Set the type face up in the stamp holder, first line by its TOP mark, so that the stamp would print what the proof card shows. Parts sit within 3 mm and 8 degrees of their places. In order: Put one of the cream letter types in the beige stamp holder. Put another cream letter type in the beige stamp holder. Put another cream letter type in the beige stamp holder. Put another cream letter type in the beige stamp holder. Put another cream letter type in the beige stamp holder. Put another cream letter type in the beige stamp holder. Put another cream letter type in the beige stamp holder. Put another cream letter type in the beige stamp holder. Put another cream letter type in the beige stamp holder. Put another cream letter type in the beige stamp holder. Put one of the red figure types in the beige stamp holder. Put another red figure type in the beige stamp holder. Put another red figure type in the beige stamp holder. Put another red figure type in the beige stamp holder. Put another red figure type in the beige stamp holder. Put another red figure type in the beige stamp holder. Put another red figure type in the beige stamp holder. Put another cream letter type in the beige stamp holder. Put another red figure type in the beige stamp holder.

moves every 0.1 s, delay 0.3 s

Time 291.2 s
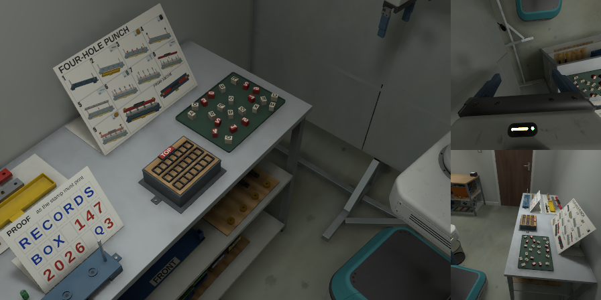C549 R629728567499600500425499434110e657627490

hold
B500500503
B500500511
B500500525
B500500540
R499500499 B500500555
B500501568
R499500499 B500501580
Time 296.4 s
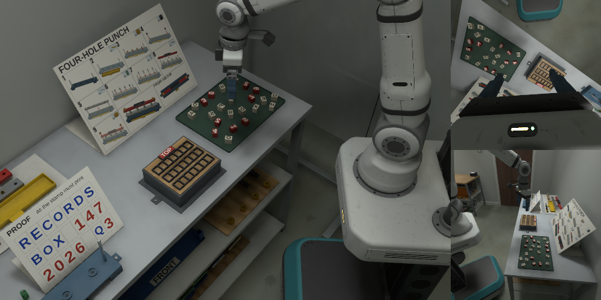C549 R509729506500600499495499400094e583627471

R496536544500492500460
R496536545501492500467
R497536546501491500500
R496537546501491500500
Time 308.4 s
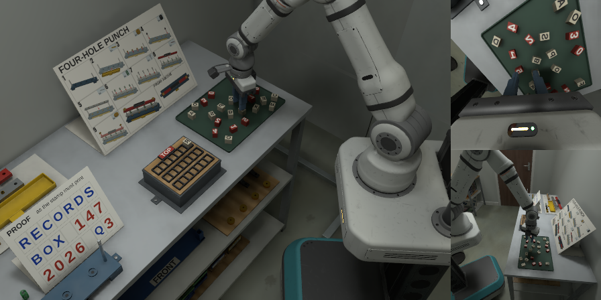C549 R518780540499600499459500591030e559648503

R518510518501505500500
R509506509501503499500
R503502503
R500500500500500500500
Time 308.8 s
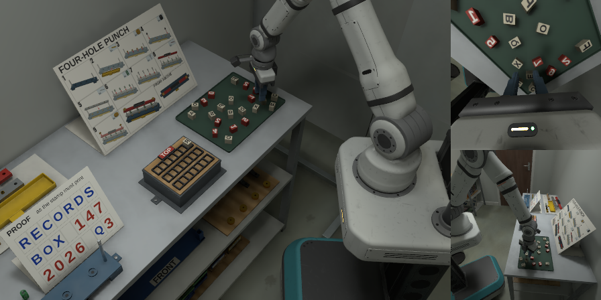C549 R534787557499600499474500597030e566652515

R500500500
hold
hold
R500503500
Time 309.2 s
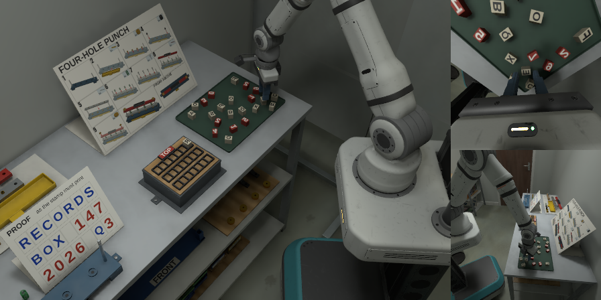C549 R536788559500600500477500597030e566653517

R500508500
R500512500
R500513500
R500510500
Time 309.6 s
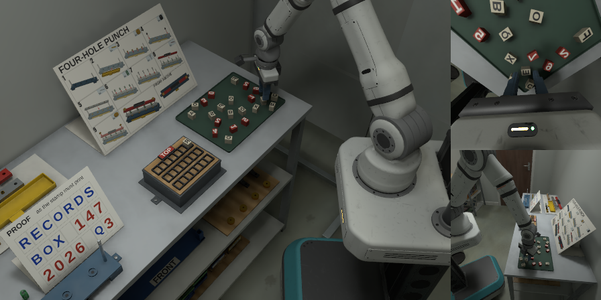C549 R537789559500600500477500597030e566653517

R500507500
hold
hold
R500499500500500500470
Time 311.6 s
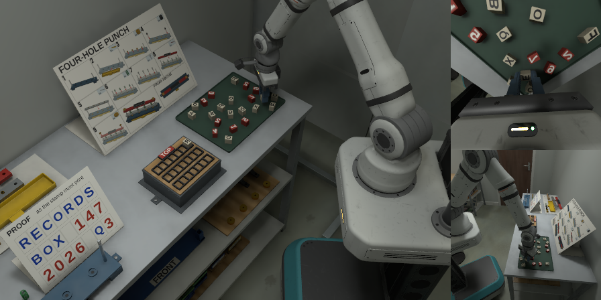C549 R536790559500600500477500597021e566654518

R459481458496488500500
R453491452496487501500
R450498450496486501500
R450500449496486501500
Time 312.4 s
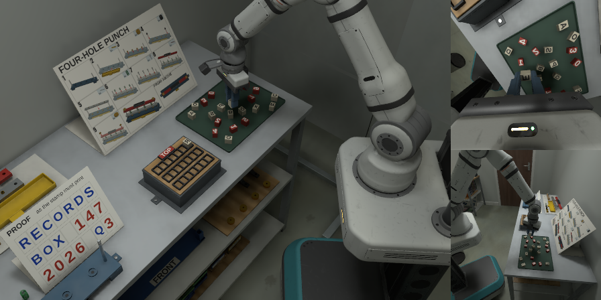C549 R507772529500600492449507586021e557645496

R455501455496487502500
R464502464497490502500
R475503474497493502500
R486508486498496502500
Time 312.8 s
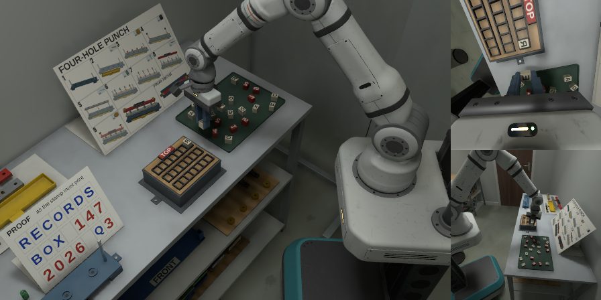C549 R486772507500599485432511573021e546650487

R494512495
R498512499
R500508500
hold
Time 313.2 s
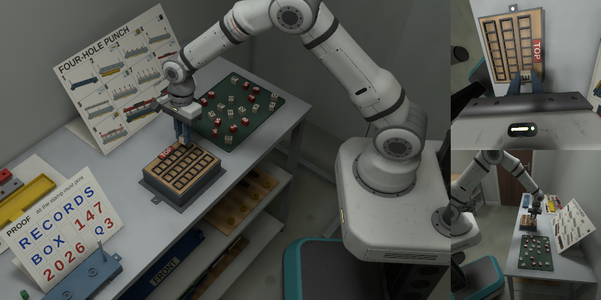C549 R474773495499598482424511564021e539654483

hold
hold
hold
R500500500
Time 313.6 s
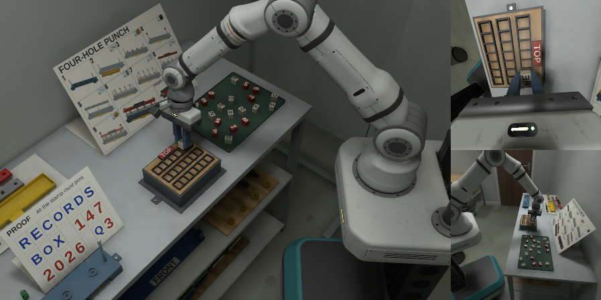C549 R474777495499598482424511564021e538656483

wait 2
R500501500
R500504500
R500505500
R500503502
R500501503501499500500
R499502502505499500500
R499504500510500500500
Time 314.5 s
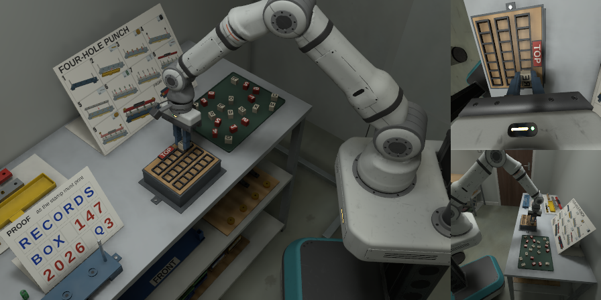C549 R474779495499598482424511564021e537657483

R499504499512500500500
R499503499510500500500
R499502499506500500500
hold
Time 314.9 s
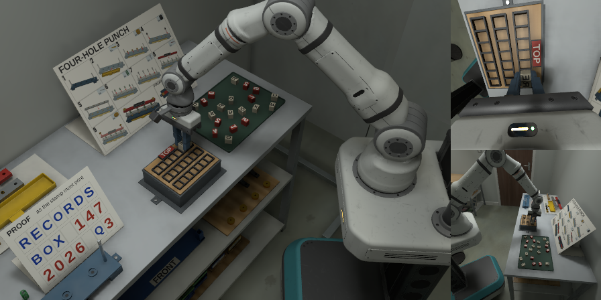C549 R474780495500599489424507564021e536657481

R500500500501500500500
hold
hold
R500500500500500500510
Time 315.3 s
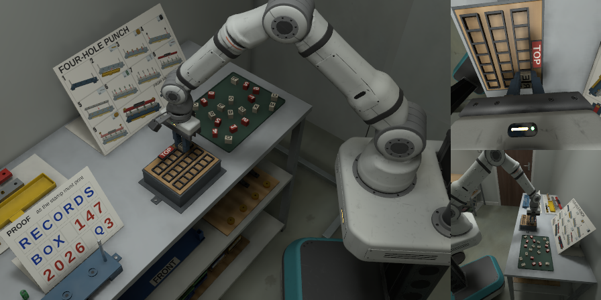C549 R474781495500600499423500564021e536656478

R500500500500500500509
hold
hold
hold
R500496500
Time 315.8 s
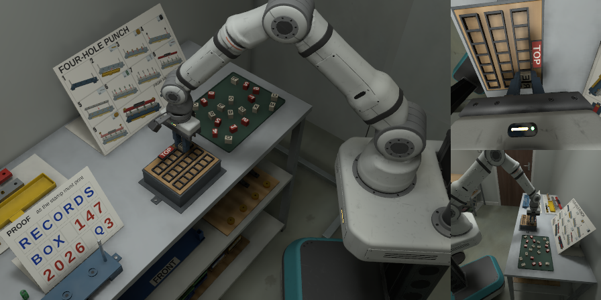C549 R474781495500600500424500565024e536656478

R500491500
R502487501
R505485504
R513488512500498500500
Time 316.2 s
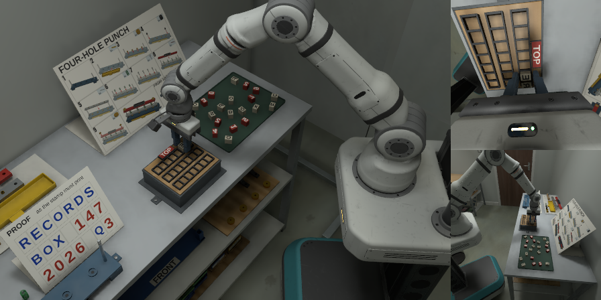C549 R473780495500600500424500565030e536656478

R522495521500496500500
R532499531500495500500
R541500539500494499500
R545499543500493499500
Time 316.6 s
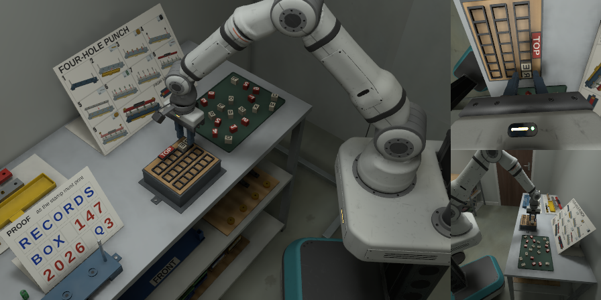C549 R478775499500600500422500563030e540652478

R547500544500492500500
R547501545500492500500
R548503545500493499500
R547507545501493499500
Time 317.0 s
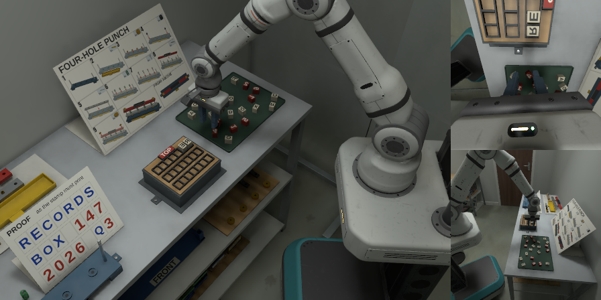C549 R495774516500600500417500555030e549648487

R548511544501492500500
R548514544500492500500
R547516545500493499500
R545517543501493499500
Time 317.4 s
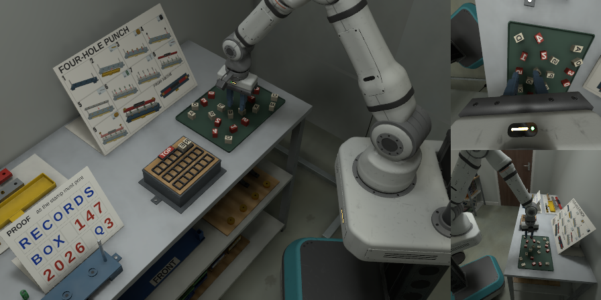C549 R516777535500600500411500545030e558645497

R543516541501493500500
R535514533500494500500
R526512524500496499500
R514508514501498499500
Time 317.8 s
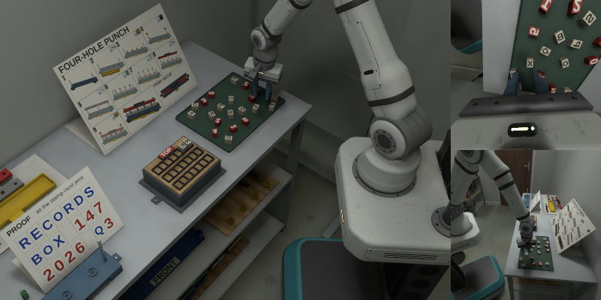C549 R536784554500600500406500535030e566648510

R506504506
R502501502
hold
hold
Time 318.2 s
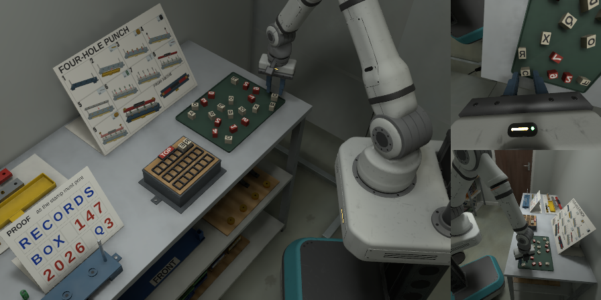C549 R546788563500600500405500530030e571652519

R500504500
R500508501
R500511501
R500513500
R500511500
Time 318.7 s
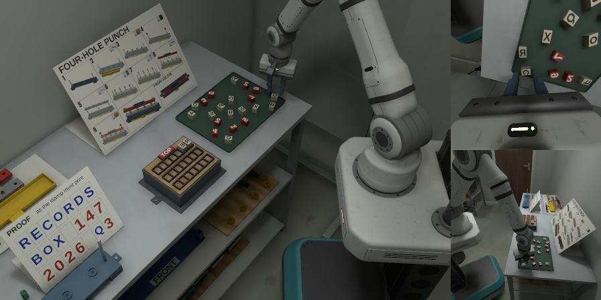C549 R546789563500600500405500530030e571653520

R500507500
hold
hold
R500500500500500500470
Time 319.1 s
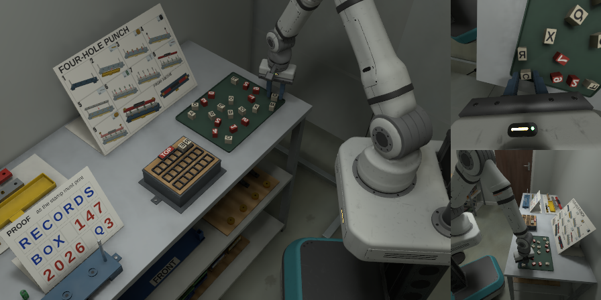C549 R546794563500600500405500530030e570656522

hold
hold
hold
hold
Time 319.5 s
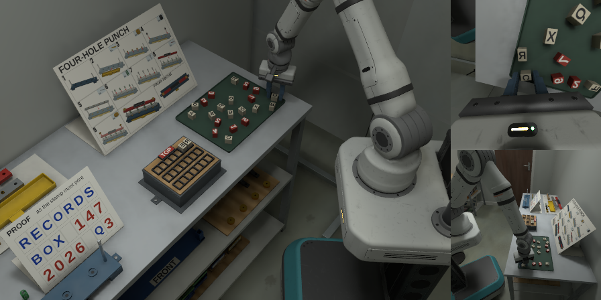C549 R546795563500600500405500530030e570656523

hold
R500496500
R500490500500499500500
R499479499
R497468497500497500500
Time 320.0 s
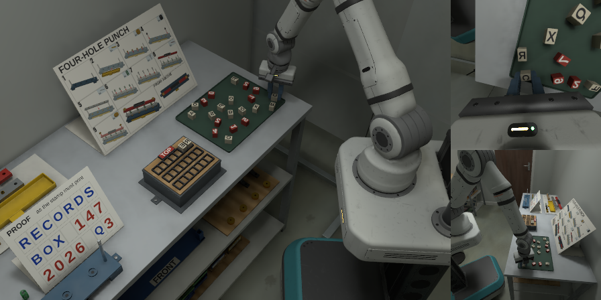C549 R546795563500600500405500530021e570657523

R491460491500490500500
R483460484501482500500
R472469473502472499500
R463481465502462499500
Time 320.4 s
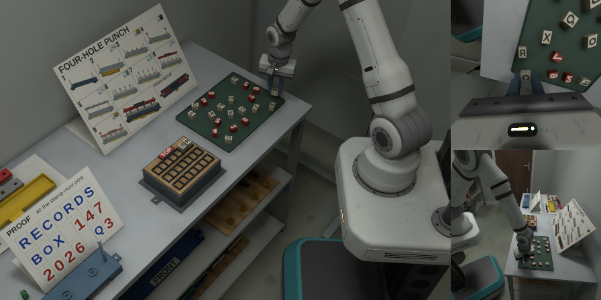C549 R546786563500600500404500528021e572651518

R457491460502457498500
R456497458502455498500
R455499457502454498500
R455500457502454497500
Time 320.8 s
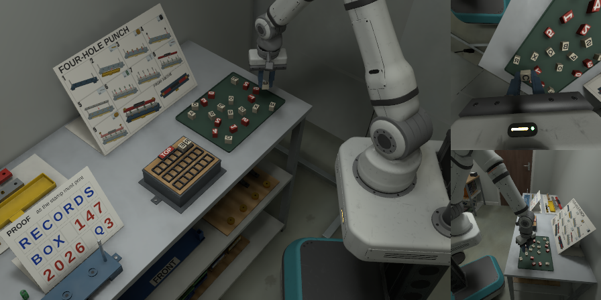C549 R534773552500600503401501487021e570643505

R455500457502454497500
R455500457502454496500
R456500457502454496500
R455500458502454495500
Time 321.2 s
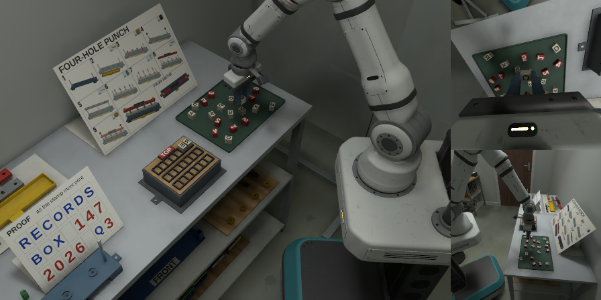C549 R515772533501600507432506426021e561642494

R455500458502454495500
R456500457502454494500
R458500459502456494500
R460500462502459494500
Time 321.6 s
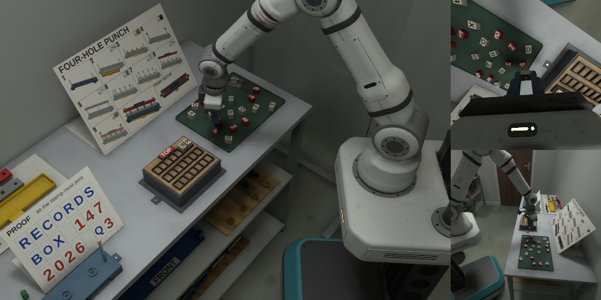C549 R495772515501599512497512401021e551645483

R469500470501468495500
R478502479501478497500
R488507489500487499500
R495512496
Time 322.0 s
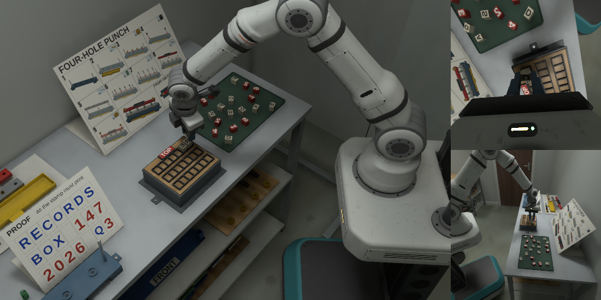C549 R477772497502599516560512421021e541650473

R499511499500499500500
R501508500
hold
hold
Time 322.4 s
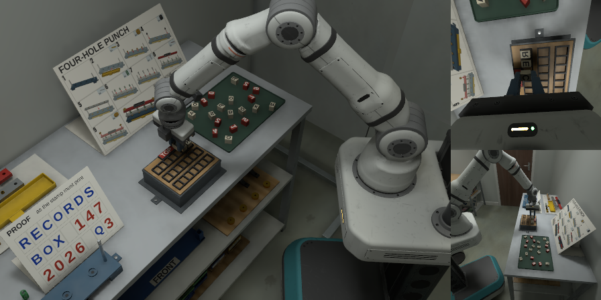C549 R470775491501599517576510436021e536654470

R500500500
hold
hold
hold
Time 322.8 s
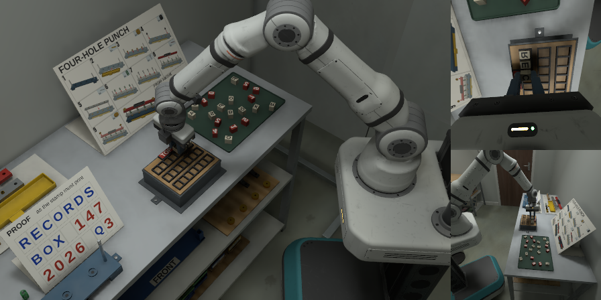C549 R470777491501599517576510436021e535655470

R500501500
R500503500
R501505501
R501505500499500500500
R501503498
R500501498497500501500
R500502499493500501500
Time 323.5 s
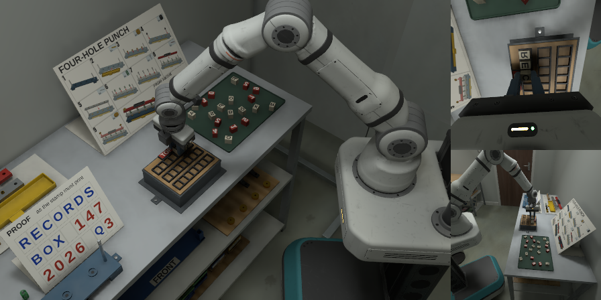C549 R470778491501599517576510436021e535656470

R500503501489500501500
R500504501489500500500
R500503502492500500500
R501501501496500500500
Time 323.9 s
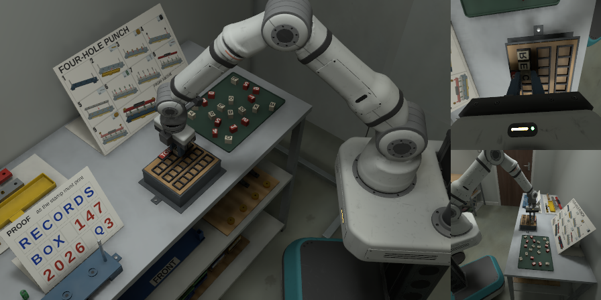C549 R471780491500599511576507436021e535656472

hold
R500500500
hold
R500500500500500500510
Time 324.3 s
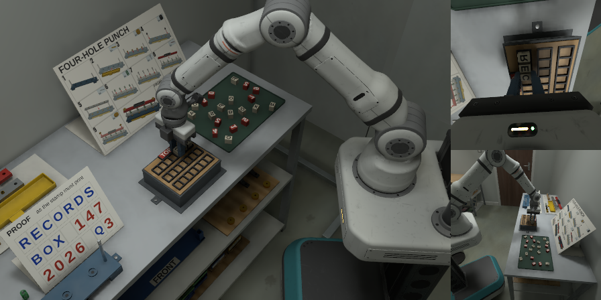C549 R470781491500600499576499435021e534657476

R500500500500500500509
hold
hold
R501498500
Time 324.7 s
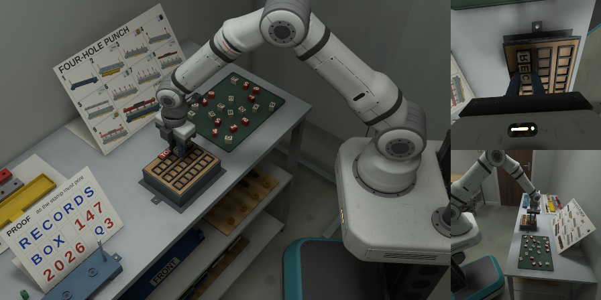C549 R470781491500600499576499435028e534657476

R501494500
R500489501500501500500
R500485503500503500500
R501485507500507500500
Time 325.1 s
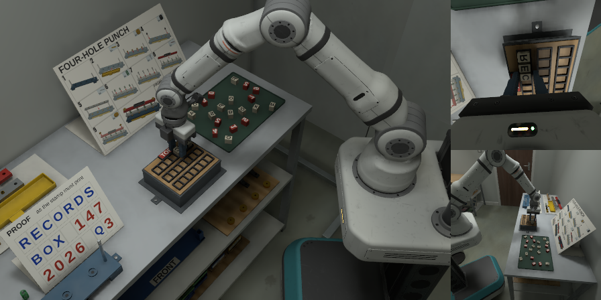C549 R471780491500600499576499435030e535657476

R503491514500516500500
R503497522500526500500
R504500531500535500500
R506500537500541500500
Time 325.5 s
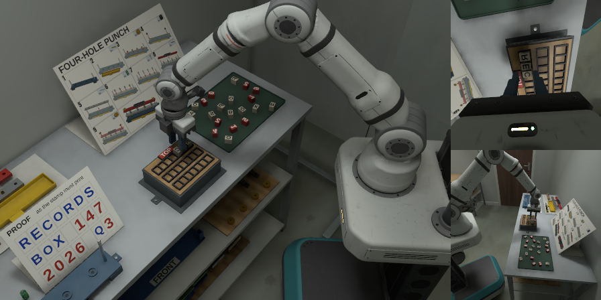C549 R471775493500600499571499429030e537655476

R507500539500544500500
R506501539500545500500
R506502539500545499500
R507504539500545499500
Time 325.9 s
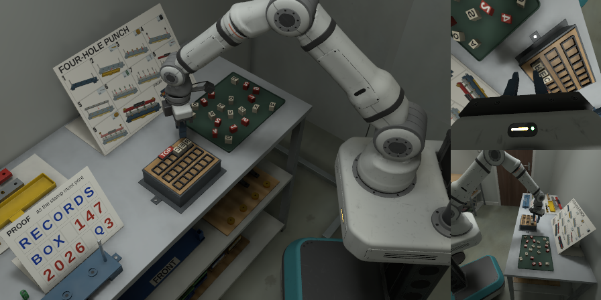C549 R473774507500600499523499403030e538655483

R506508539501545500500
R506512539501545500500
R506515539500545500500
R506516538500545500500
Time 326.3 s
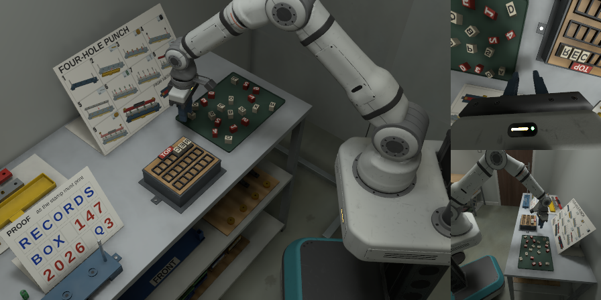C549 R476776524500600499456499410030e539658492

R506516537501543500500
R505516533501538500500
R504514525501529500500
R503510516501519501500
